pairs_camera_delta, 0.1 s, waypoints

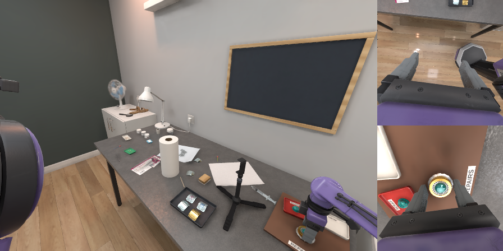R 456 405 575, 0 93 37, -60 30 -74, 60. L -393 69 349, 27 76 59, 64 32 -70, 94. Base. Camera 630, 0 -93 -37

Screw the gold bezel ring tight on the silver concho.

R: position x=+0 y=-1 z=+0 rotation rx=-0.1 ry=-42.5 rz=-17.2 | L: position x=+0 y=+1 z=+0 | base forward=+1 left=+0 turn_left=+0.0
